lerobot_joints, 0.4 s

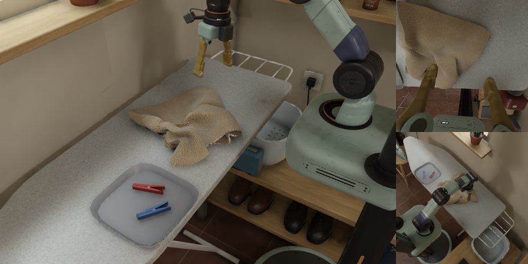R joints 3 35 70 5 75 12, 413 1 1022, 0 8 -100, -28 -96 -7, 95. Torso joints 750. Camera -10 736 1492, 42 -65 -64, -84 -54 0
{"j1.pos": 2.7, "j2.pos": 35.3, "j3.pos": 70.2, "j4.pos": 4.6, "j5.pos": 74.7, "j6.pos": 12.1, "grip.pos": 95, "t1.pos": 749.5}

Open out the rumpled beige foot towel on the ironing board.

{"j1.pos": 2.9, "j2.pos": 35.6, "j3.pos": 69.6, "j4.pos": 4.3, "j5.pos": 75.3, "j6.pos": 14.9, "grip.pos": 95, "t1.pos": 749.5}
